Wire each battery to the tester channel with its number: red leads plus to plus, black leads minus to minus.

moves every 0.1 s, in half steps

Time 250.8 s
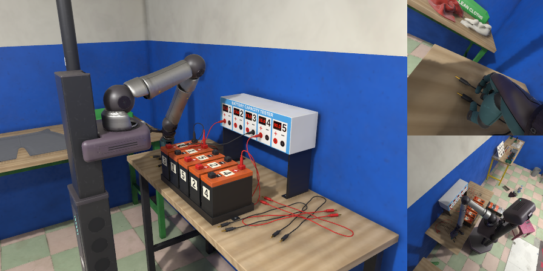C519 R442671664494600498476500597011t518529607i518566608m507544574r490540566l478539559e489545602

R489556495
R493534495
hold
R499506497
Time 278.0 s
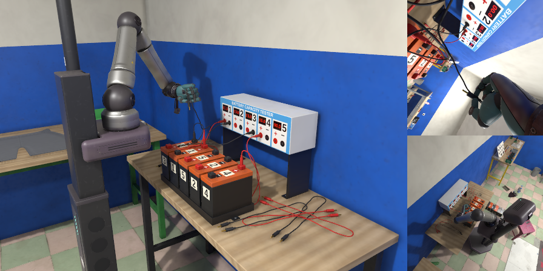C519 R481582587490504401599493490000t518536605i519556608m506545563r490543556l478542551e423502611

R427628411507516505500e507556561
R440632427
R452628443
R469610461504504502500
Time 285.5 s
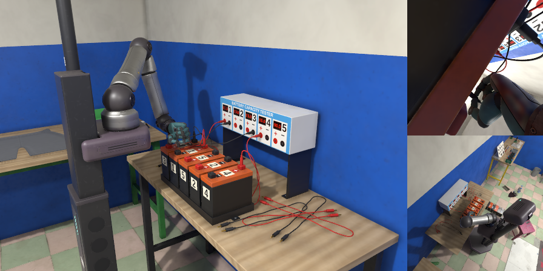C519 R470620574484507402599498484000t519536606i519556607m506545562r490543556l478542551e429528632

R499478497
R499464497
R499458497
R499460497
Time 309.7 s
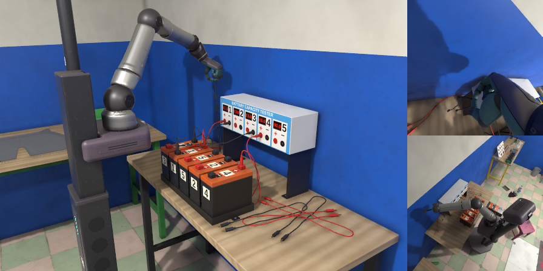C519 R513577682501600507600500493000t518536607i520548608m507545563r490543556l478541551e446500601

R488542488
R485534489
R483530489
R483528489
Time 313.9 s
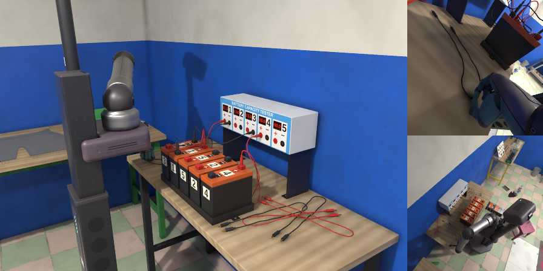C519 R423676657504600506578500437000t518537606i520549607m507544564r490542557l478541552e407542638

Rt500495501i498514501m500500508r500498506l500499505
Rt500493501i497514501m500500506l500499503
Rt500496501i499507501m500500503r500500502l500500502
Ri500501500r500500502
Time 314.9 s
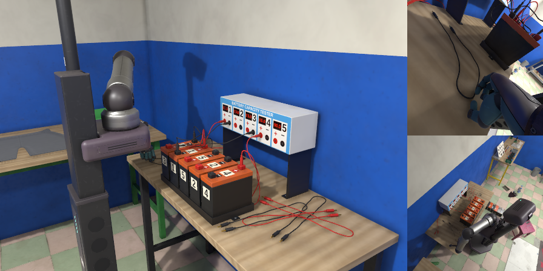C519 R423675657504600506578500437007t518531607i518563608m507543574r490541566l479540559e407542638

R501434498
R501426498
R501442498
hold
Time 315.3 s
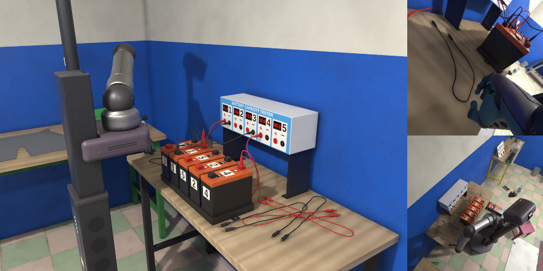C519 R423665657504600506578500437007t518531607i518563608m507543574r490541566l478539560e409534635

hold
hold
hold
R514494497t500497500i500503500
R532488496
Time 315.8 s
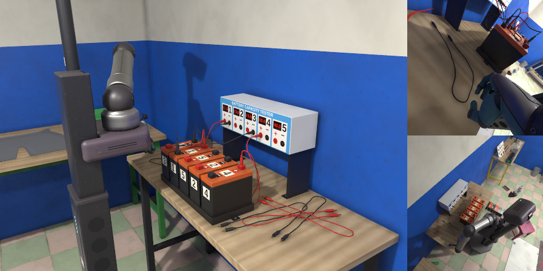C519 R423664656504600506578500437008t518531607i518563608m507543574r490541566l478539560e410533635

R564486499503502499500e526486496
R591486500503506499500e538488497
R622488504505514498500e557494498
R642490508505524498500e574502501
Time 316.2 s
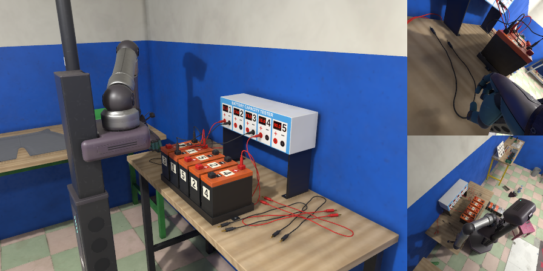C519 R435662657505600507576501435011t518528607i518566608m507543574r490541566l478539560e415530634

R657490514506534496500
R660490518503542497500
R659490513500546500500e626528495
R658490506497548501500e643536485
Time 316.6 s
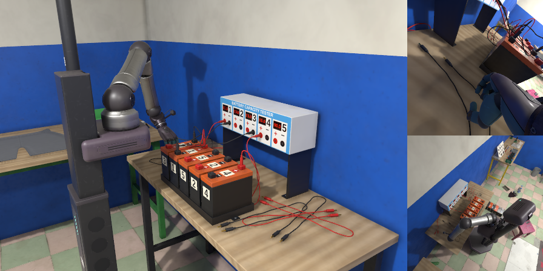C519 R459661660508599507562501421011t518528607i518566608m507543574r490541566l478539560e430532634

R651492497497544503500e642538478
R640496488497540503500
R614500483497532503500
R585506484498524504500e571534482
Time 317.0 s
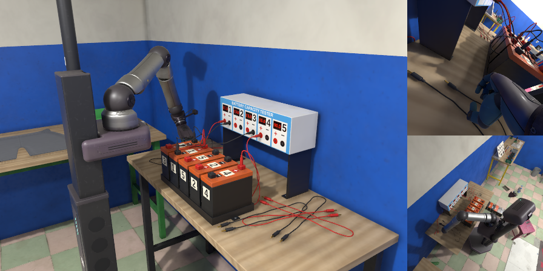C519 R482660660507600503543500410011t518528607i518566608m507543574r490541566l478539560e450538631

R553506488499516502500e552526485
R527506492e538518488
Re524510490
hold
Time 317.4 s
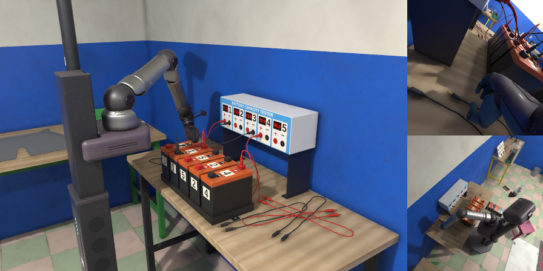C519 R488661659506600503536500407011t518528607i518566608m507543574r490541566l478539560e457541629

hold
hold
hold
R513516501
R528538505
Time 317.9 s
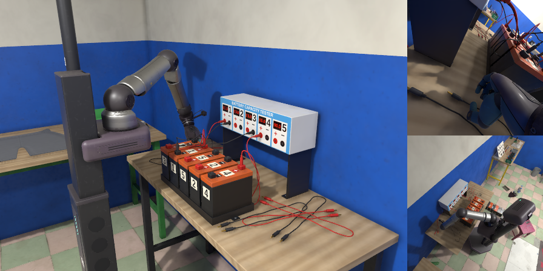C519 R489662659507600503536500407011t518528607i518566608m507543574r490541566l478539560e458542629

R538562507
R538576507
R528572505
R516558503
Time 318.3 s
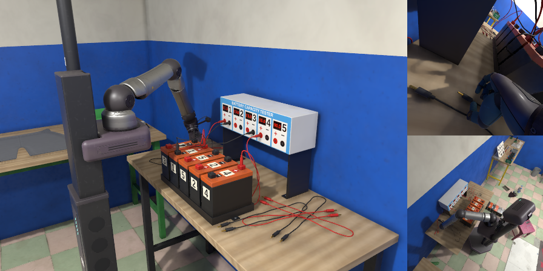C519 R494672660506600502536500407011t518528607i518566608m507543574r490541566l478539560e461553631

R506534500
hold
R501504498
hold
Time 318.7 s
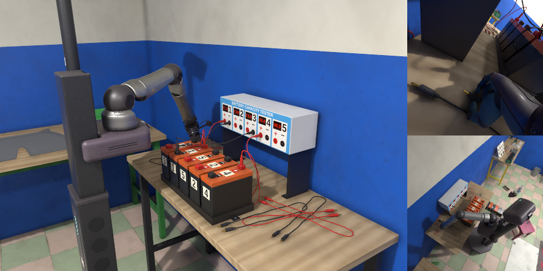C519 R495677661507600503536500407011t518528607i518566608m507543574r490541566l478539560e462557631

hold
Rt500505500i500495500
hold
Ri500495500
Ri501495500
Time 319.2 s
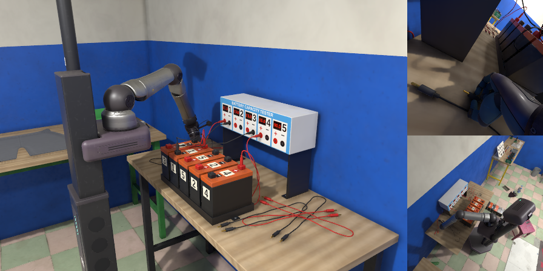C519 R495677661507600503536500407005t517533607i518561608m507543574r490541566l478539560e462557631

Ri501495500
Rt500502500i501495500
Rt500500499i499500500
Rt501508495i501492495m500500499r500500499l501500499
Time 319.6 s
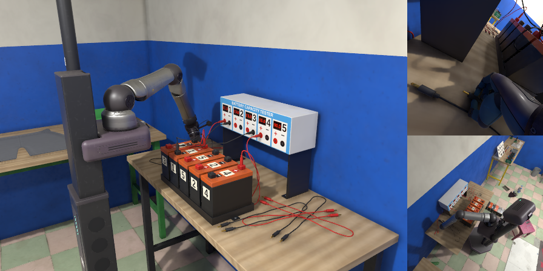C519 R495677661507600503536500407002t517533606i518558608m507543574r490541566l478539560e462557631

Rt502517490i503484489m500500497r500500497l501500497
R499500497t503523485i505479484
Rt503521487i505480486m500500497r500500497l501500497
R499500497t503522487i504479485m500500497r500500497l501500497
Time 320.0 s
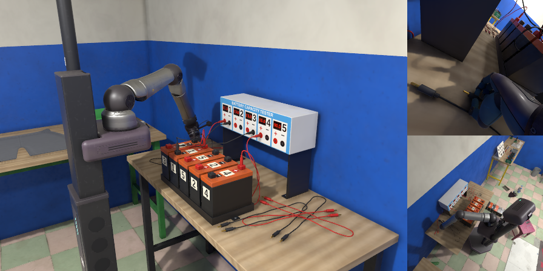C519 R495677661507600503536500407000t518536604i519556606m507544571r490540563l479539557e462557631

Rm500500497
R499502497m500500497r500500497l500500498
Ri505478484m500500497r500500497l500500498
hold
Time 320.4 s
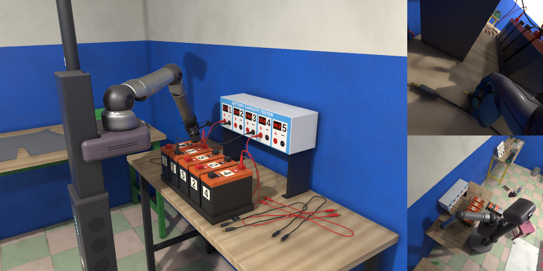C519 R495677661507600502536500407000t517537605i519556607m507544567r490540559l479539553e462557631

R499500497m500500497r500501498l500501498
hold
hold
R499490497m500501498r499501499l500501499
R499476497
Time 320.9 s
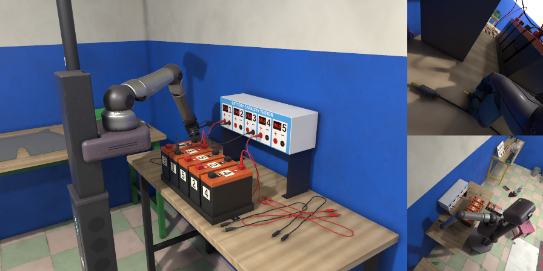C519 R495677661507600502536500407000t517536605i519556607m507544564r490541557l479540552e462557631

R499446497
R497416497r500501499l500501499
R493380497503502499500
R488354497502500496500e480382470
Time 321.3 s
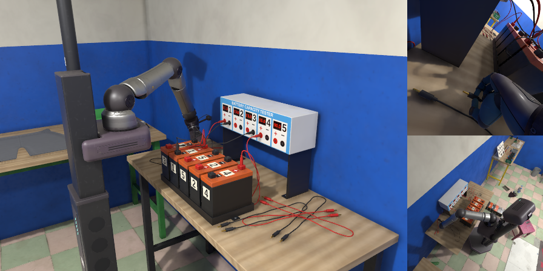C519 R495666661507600503536500407000t517536605i519556608m507545563r490542556l478541551e462548629

R484334491502500494500e470370463
R482328486501498492500
R483326473499496491500
R489330460500496489500
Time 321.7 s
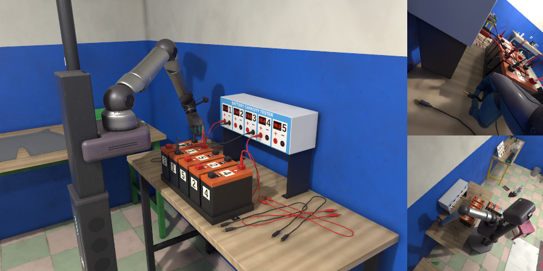C519 R493641659510599504537500407000t517536605i519556608m507545563r490542556l478542551e457527622

R502340438501494492500
R517354414505492493500e468378402
R537380387507492499500e476386388
R553406368509492504500e483400382
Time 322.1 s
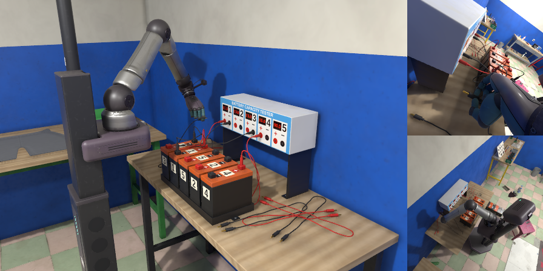C519 R494619651514599506540500408000t517536605i519556608m507545563r490542556l478542551e452507607

R568438355511492509500
R579466349512492514500
R586494348513492516500
R589516351513492516500
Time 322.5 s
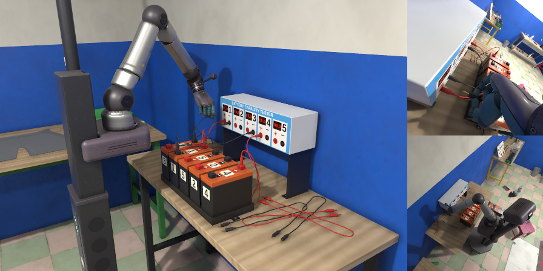C519 R506610627507599513544509411000t517536605i519556608m507545563r490542556l478542551e453496589

R587534361511492515500
R582544378507494514500
R571546409504496510500
R559542438503496508500e544522488
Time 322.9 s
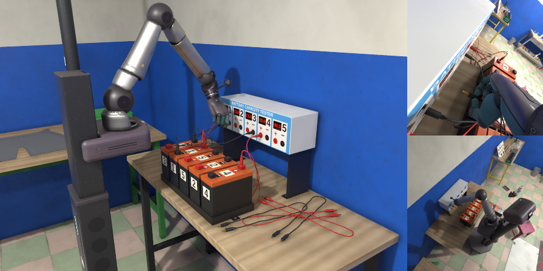C519 R518615609499598518546516413000t517536605i519556608m507545563r490542556l478542551e460496580

R538532466i506478482r500501500
R522518483
hold
hold
